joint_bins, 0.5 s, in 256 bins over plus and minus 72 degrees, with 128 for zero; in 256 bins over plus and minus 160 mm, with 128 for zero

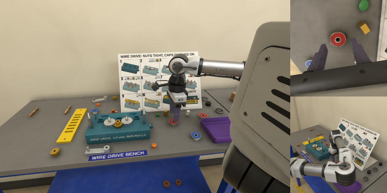R joints 62 94 -86 125 -85 91 -26, 633 6 48, 1 -1 -100, 100 0 1, 51. Torso joints 606. Base. Camera 143 184 412, 88 -9 -47, -11 -99 -1

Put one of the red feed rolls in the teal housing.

128 123 121 129 120 125 129 118 128 128 128 128
